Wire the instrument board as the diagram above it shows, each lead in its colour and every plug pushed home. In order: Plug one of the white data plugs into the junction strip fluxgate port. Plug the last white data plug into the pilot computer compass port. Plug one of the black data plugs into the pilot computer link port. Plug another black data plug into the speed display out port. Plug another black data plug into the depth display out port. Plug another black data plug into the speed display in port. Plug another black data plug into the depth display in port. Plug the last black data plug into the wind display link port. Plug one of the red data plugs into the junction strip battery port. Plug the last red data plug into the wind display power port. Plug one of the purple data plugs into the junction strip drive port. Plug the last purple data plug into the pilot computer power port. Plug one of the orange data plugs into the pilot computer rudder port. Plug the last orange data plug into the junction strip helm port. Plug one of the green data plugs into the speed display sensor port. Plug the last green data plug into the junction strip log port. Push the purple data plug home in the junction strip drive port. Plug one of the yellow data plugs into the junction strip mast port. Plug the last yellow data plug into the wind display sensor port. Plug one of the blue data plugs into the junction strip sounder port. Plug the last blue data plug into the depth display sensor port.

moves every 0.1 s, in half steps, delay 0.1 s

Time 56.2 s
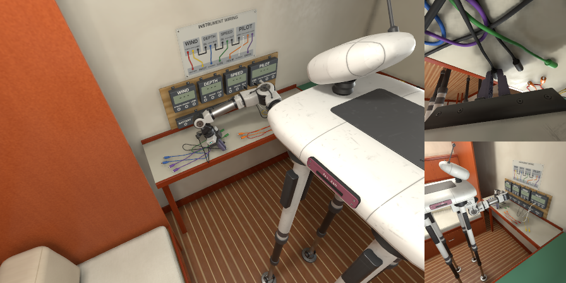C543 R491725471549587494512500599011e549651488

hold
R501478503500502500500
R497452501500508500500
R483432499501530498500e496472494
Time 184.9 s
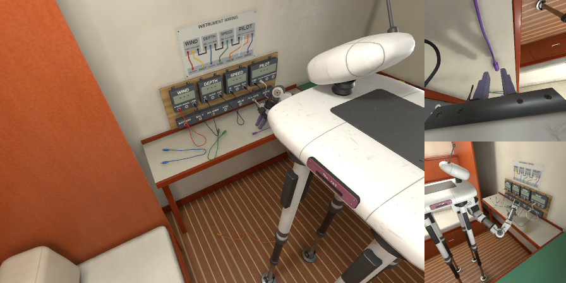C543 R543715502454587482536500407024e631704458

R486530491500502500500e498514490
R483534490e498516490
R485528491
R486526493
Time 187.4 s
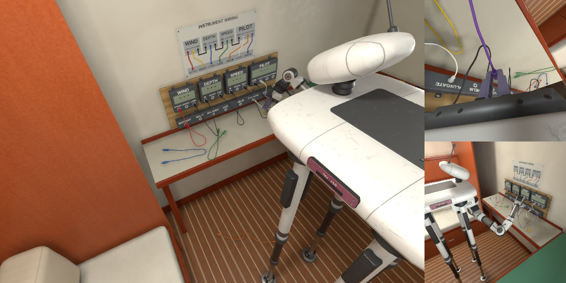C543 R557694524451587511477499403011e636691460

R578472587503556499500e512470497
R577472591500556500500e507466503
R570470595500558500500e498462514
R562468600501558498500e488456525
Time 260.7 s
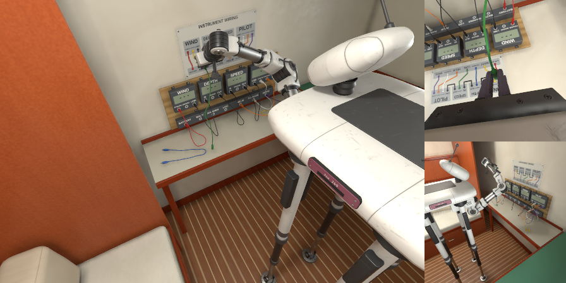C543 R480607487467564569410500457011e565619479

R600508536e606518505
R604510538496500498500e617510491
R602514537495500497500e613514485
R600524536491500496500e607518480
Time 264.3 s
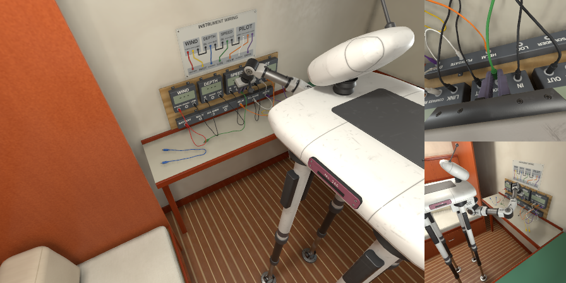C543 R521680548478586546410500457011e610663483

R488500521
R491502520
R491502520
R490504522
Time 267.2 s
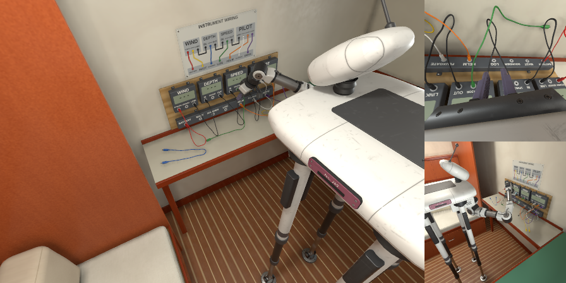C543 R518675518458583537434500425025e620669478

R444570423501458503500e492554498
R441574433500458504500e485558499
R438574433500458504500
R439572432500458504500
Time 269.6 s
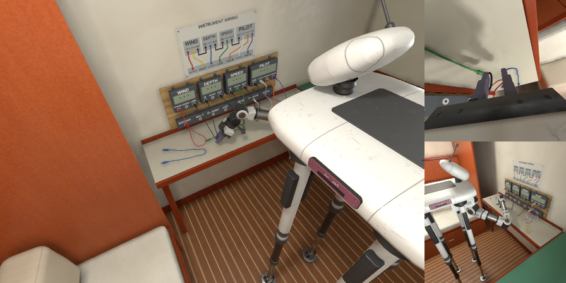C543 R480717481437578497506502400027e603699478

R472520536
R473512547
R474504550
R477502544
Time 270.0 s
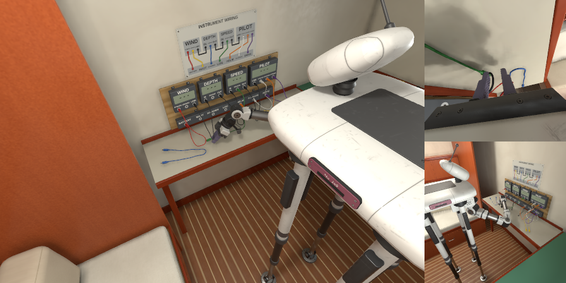C543 R475720487438578496507501400025e597700480

R487500527
hold
hold
R500500500
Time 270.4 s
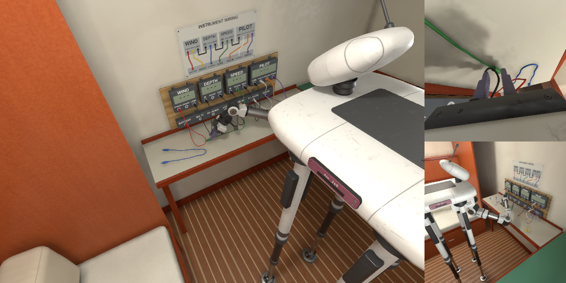C543 R472720493438579496507500400025e594698482

R501500503
R513498510500496500500e511492501
R525496518500490500503
R534494522500486500500
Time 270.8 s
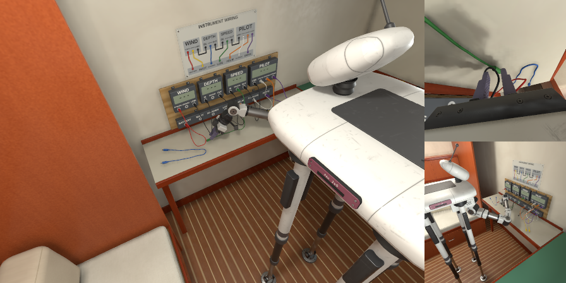C543 R473720494438579495508500400025e595698482

R534496522500484500504
R528504520500486500500
R521514516500490500500
R510522507
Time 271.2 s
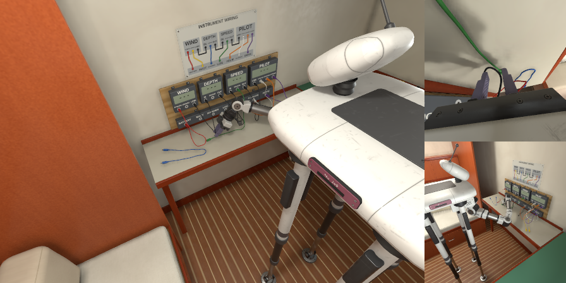C543 R479719499439579489519501402029e599698481

R502524501
R498516499
hold
hold
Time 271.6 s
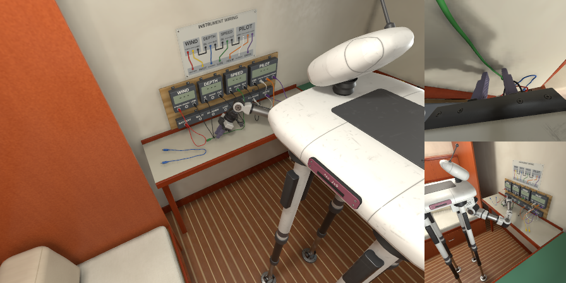C543 R480723500440579488521501402029e599700480

hold
hold
hold
hold
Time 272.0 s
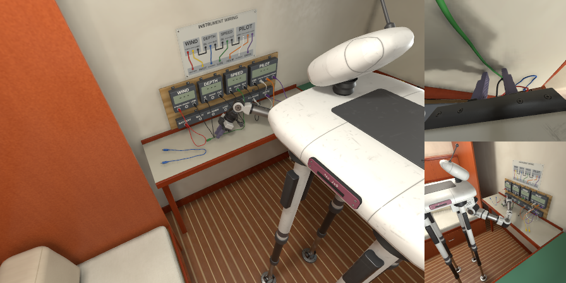C543 R480724500440579488521501402029e599700480

hold
hold
hold
hold
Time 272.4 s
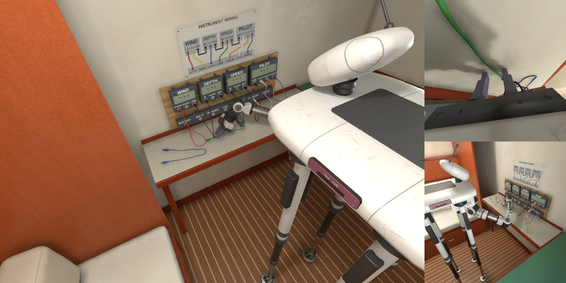C543 R480724500440579488521501402029e599700480

hold
R487502494
R477502487e483492508
R470502484
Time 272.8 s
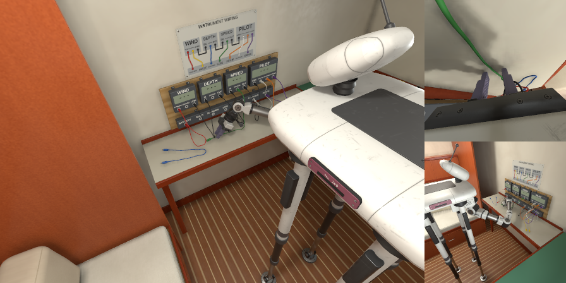C543 R480724499440579488521501402029e598700480

R468498483
R468500483
R468500483
R472502485
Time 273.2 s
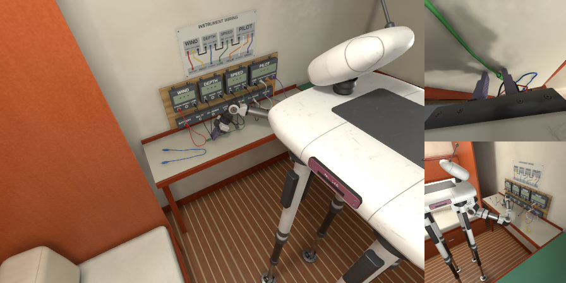C543 R473724496440579488521501402029e594699482

R476504486
R486504493
hold
hold
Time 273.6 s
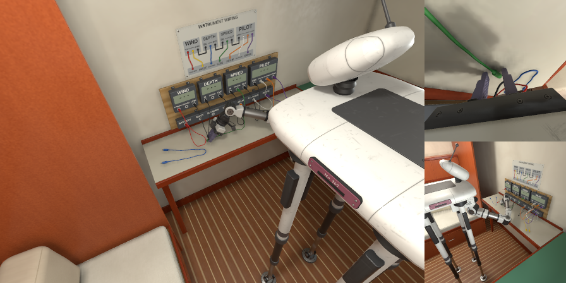C543 R468724493440579488521501402029e590699482

R498504499500500500471
hold
hold
hold
hold
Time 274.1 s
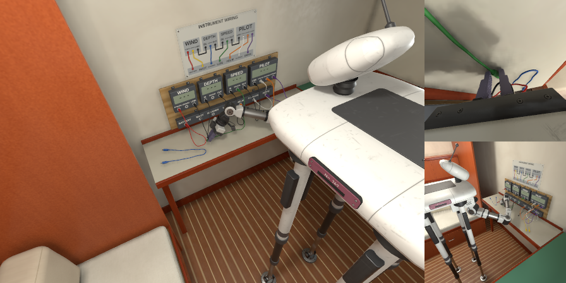C543 R468724493440579488521501402012e590699482

hold
hold
hold
hold
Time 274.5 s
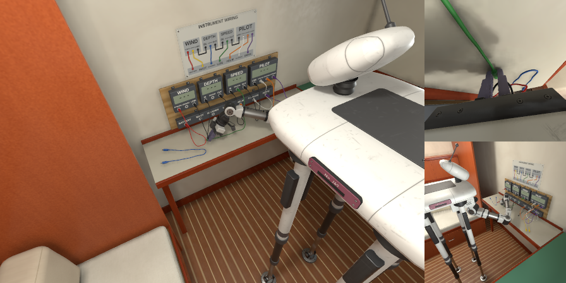C543 R468724493440579488521501402011e590699482

hold
hold
hold
hold
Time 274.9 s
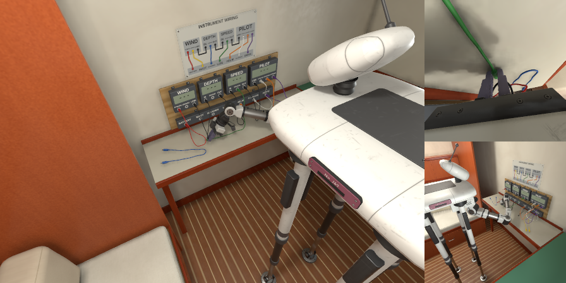C543 R468724493440579488521501402011e590699482

hold
R520490500
R542478495e537490496
R557474472e554494488
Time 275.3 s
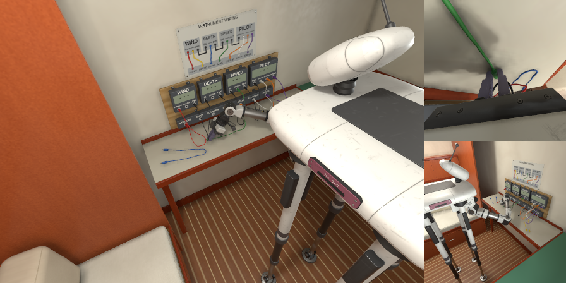C543 R469724493440579488521501402011e591699482

R560480442e560502482
R559484422498504499500
R555484420498514499500
R550468455498538499500
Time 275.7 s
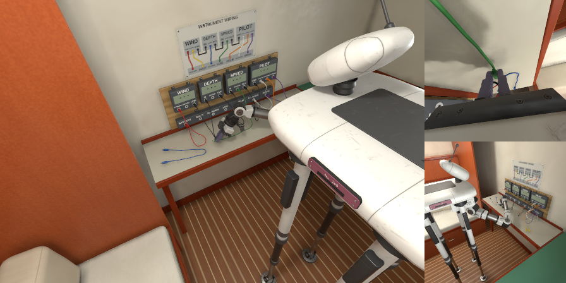C543 R480719485439579488520501402011e603699478

R546452497500560500500
R545454526500570500500
R548466538500572500500e521482497
R556480546500574500500e520486496
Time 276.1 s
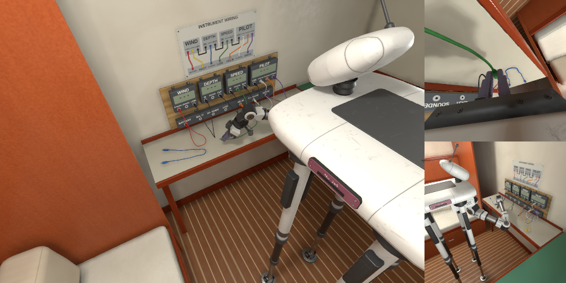C543 R492711479440579512482501402011e612698475

R562492547500574500500e516492494
R562498547500574500500
R558500550500572500500
R543502560500566500500
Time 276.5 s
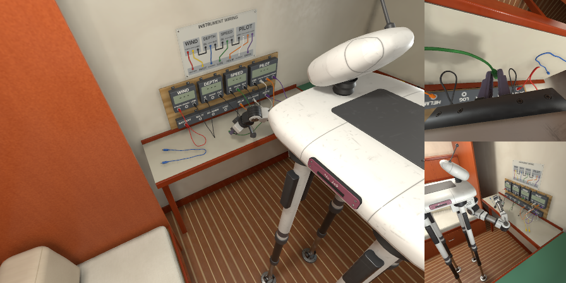C543 R505708489454578541434500425011e615697474

R521502574501556498500e469486523
R490502586499534497500e463480527
R466500595e462482524
R462502599500502500500e471486519
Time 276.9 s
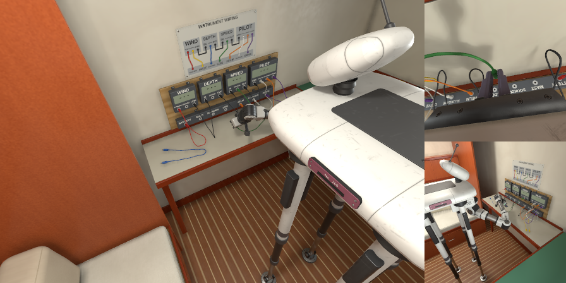C543 R509708504473579555410500456011e609695478

R469504598e475488515
R482504595e484490510
R491504589e488492507
R492504574e488494507
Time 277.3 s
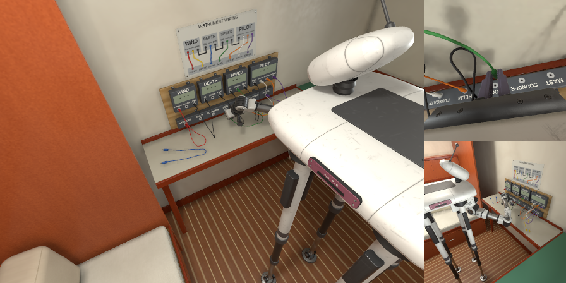C543 R503709524474579555409500457011e603692481

R490504555e486494507
R492502532
hold
hold
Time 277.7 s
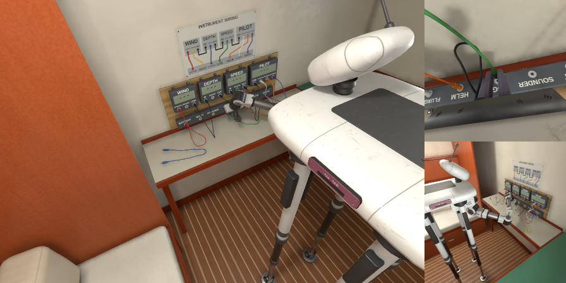C543 R502710537474579556410500457011e601690483

hold
hold
hold
hold
R495500511
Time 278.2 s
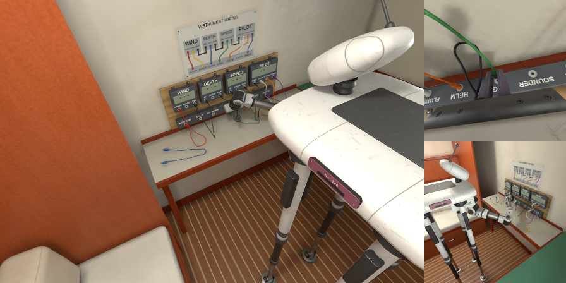C543 R502710537473579556410500457011e601691482

R489498524
R488500525
R490500522502498501500
R491502520
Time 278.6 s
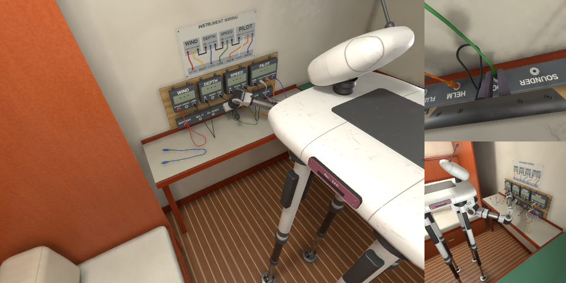C543 R500709540473579556410500457011e599690483

R491502520
R490504522
R489504524
R490504522
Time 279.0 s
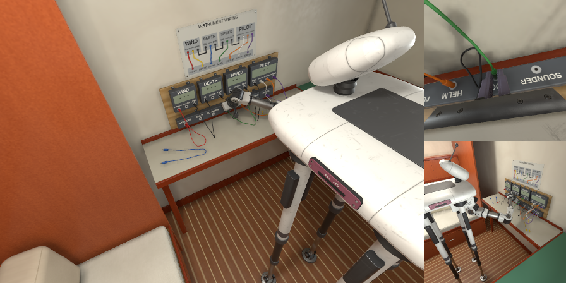C543 R499710543473579555410500456011e597690484

hold
hold
hold
R489506524
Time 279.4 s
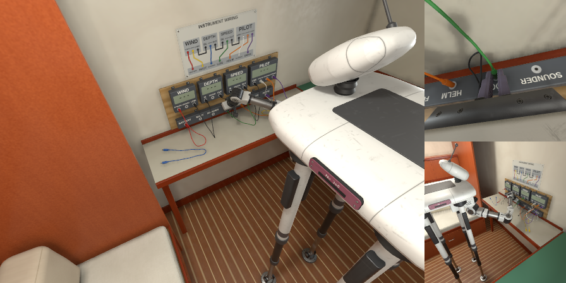C543 R499709543474580554410500456011e596689484

R488508525
R488508525
hold
hold
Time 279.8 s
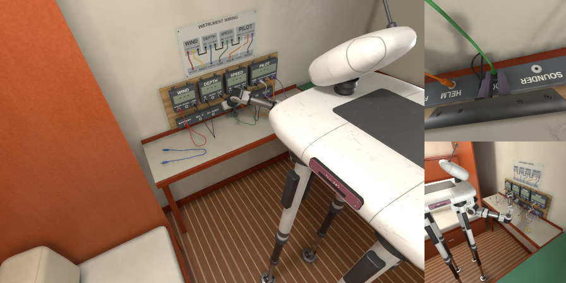C543 R499709543474580554410500456011e596689484

hold
R491506518505500503500e499496502
R494504513
R497502507
R499500502504500502513
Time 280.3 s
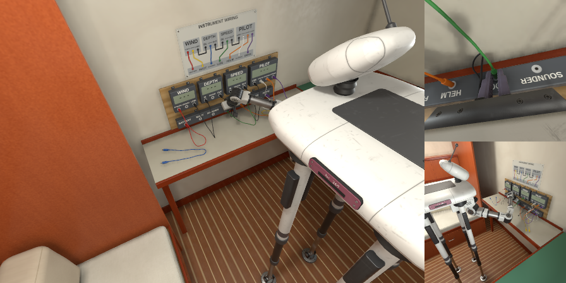C543 R499709543474580554410500456011e596688485

hold
hold
hold
R500500500502500501500
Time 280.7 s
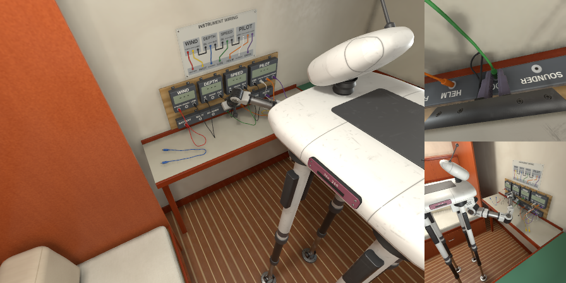C543 R499709543473579555410500456018e597689484

hold
R501498498
R507484486
R515468467
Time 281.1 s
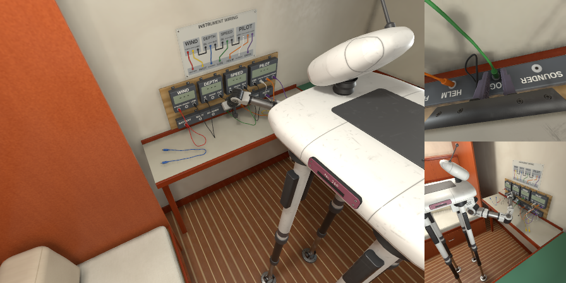C543 R499709543473578556410500457024e597689484

R527464442e532490493
R538472425e542498486
R544486410e550510479
R546496402e549516475
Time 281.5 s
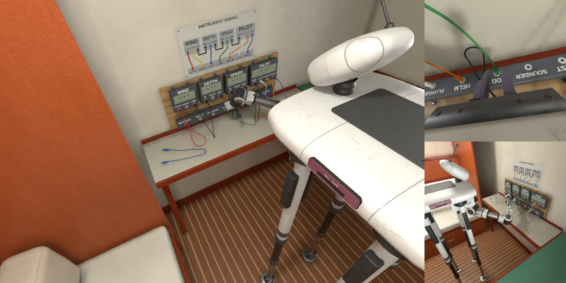C543 R504703532473578556410500456024e603688483

R547500400e548516474
R551500405e551518471
R567502423e563520461
R583502451500500500500e577520445
